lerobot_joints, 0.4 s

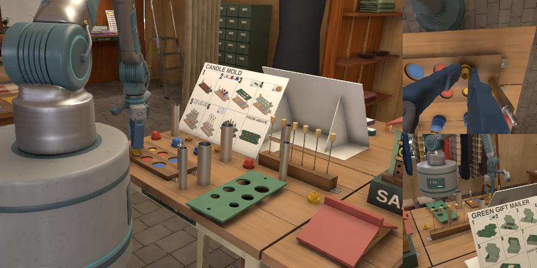R joints -63 51 110 0 20 58, 261 445 45, 0 -1 -100, -8 100 -1, 19. Torso joints 283. Base. Camera 60 -791 522, 31 89 -33, 95 -32 3
{"j1.pos": -62.6, "j2.pos": 50.7, "j3.pos": 110.0, "j4.pos": -0.2, "j5.pos": 19.5, "j6.pos": 58.3, "grip.pos": 21, "t1.pos": 283.0, "forward.pos": 0.0, "left.pos": 0.0, "turn_left.pos": 0.0}

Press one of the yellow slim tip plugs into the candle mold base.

{"j1.pos": -62.6, "j2.pos": 52.0, "j3.pos": 109.5, "j4.pos": -0.2, "j5.pos": 18.7, "j6.pos": 58.3, "grip.pos": 0, "t1.pos": 283.0, "forward.pos": 0.0, "left.pos": 0.1, "turn_left.pos": 0.0}
